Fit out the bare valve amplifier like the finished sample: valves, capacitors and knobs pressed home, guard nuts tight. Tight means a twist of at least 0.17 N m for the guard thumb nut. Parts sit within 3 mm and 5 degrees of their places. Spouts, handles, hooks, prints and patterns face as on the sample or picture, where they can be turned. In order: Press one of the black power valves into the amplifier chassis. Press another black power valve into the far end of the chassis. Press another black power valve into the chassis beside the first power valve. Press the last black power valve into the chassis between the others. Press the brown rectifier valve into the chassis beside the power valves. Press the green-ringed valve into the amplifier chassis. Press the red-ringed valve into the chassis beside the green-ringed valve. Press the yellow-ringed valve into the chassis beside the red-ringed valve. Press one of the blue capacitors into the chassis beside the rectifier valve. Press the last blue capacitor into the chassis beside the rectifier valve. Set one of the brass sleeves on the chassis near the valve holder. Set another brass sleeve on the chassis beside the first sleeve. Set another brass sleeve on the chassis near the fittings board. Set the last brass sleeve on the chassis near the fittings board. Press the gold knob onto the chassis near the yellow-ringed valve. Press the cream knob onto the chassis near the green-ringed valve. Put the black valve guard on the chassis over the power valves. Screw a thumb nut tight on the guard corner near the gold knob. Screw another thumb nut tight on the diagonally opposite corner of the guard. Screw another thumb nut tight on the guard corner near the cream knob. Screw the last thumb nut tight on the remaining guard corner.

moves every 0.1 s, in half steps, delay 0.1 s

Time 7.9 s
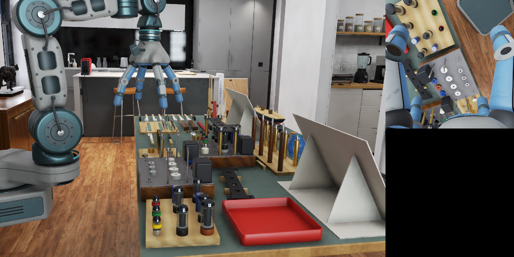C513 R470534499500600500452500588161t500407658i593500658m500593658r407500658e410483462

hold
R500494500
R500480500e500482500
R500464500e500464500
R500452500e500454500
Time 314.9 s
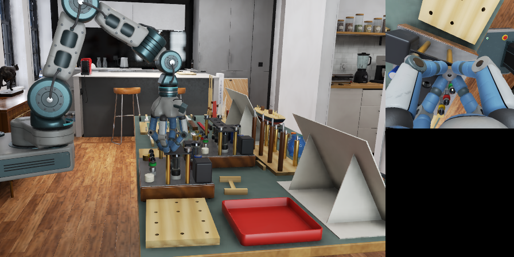C513 R482574520500600500403500525017t500482656i518500657m500517657r482500657e424471501

Ri465498476r534498477
Ri465498476r534498477
R500502500500506500500i465498476r534498476
R500502500500544500500i465498476r534498476
R500502500500584500500i465498476r534498476
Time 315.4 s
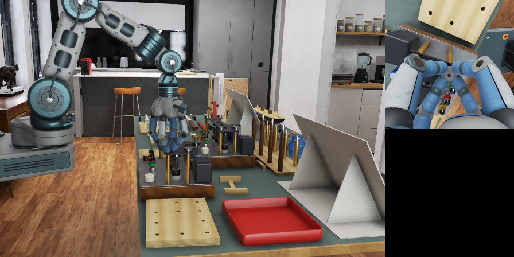C513 R482574520500600500405500530017t500482656i518500657m500517657r482500657e424471501

R500502500500602500500i465498476r534498476
R500502500500606500500i465498476r534498476
R500502502500608500500i465498476r534498476
R500502502500610500500i465498476r534498476
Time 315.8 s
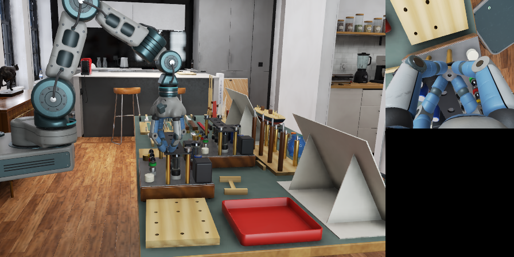C513 R482574520500600500449500586017t500482656i518500657m500517657r482500657e424470502

R500502502500608500500i465498476r534498476
R500502502500608500500i465498476r534498476
R500502502500608500500i465498476r534498476
R500502502500608500500i465498476r534498476e502500500
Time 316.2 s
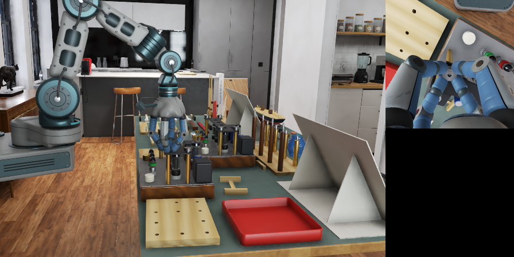C513 R482574520500600500525500597017t500482656i518500657m500517657r482500657e424469503

R500502502500608500500i465498476r534498476
R500502502500608500500i465498476r534498476
R500502502500606500500i465498476r534498476
R500500502502606500500i465498476r535498476
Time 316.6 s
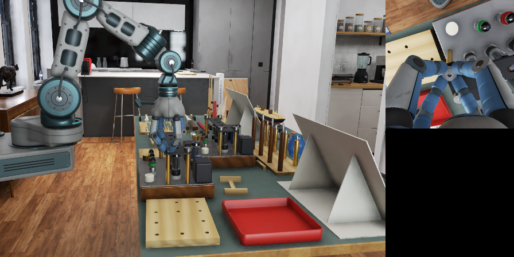C513 R482574520500600499586500550017t500482656i517500657m500517657r482500657e424469504

R500500502502606500500i465497476r535497476
R500502502500606500500i465497476r535497476
R500502502500606500500i465497476r535497476
R500500502500606500500i465497476r535497476
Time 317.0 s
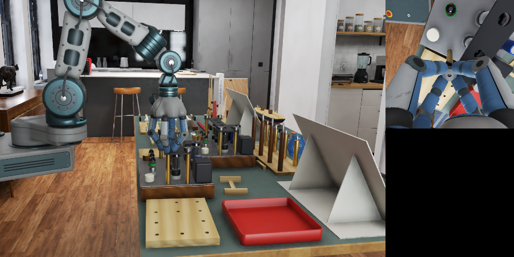C513 R482574520500600500597500475017t500482656i517500657m500517657r482500657e424468506

R500500502500606500500i465497475r535497476e501500504
R500500502500606500500i465497475r535497476
R500500502502606500500i465497475r535497476
R500500502502608500500i465497475r535497476
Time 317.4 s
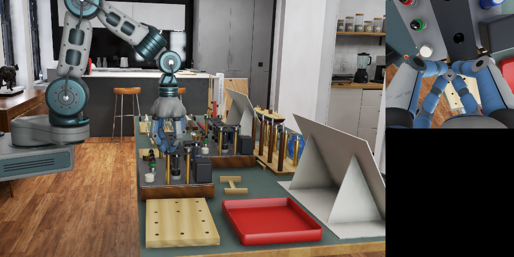C513 R482574520500600500552500414017t500482656i518500657m500517657r482500657e424468507

R500500502500606500500i465497475m500468477r535497476
R500500502500606500500i465497475r535497476
R500500502500606500500i465497475r535497476
R500500502500606500500i465497475r535497476e500500510
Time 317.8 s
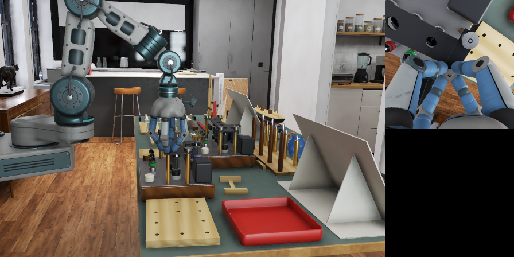C513 R482574520500600500476500403017t500482656i518500657m500517657r482500657e424467510

R500500500500606500500i465497475m500468478r535497476
R500500500500600500500i465497475r534497476
R500500502500564500500i465497475r535497476
Ri465497475r535497476
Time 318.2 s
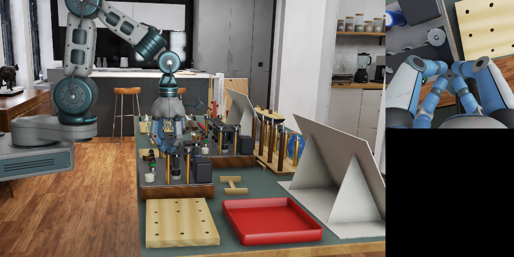C513 R482574520500600500417500444017t500482656i518500657m500517657r482500657e423467513

Ri465497475r534497476
R501500502500500500500i465497475r535497476
Ri465497475r535497476
Ri465497475r535497476
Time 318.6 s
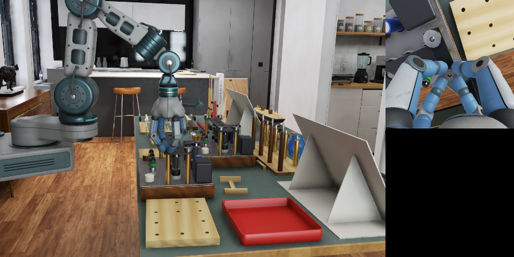C513 R482574520500600500415500448017t500482656i518500657m500517657r482500657e423467513

Rt500515492i472497483m500475484r527497483
Rt500505498i490499496m500491496r510499496
Rt500499500i501500500m500501500r499500500
Rt500497500i503500500m500503500r497500500
R500502500t500495499i505500499m500504499r495500499
Rt500493500i508500499m500506500r492500499
Rt500495501m500506501r494500500
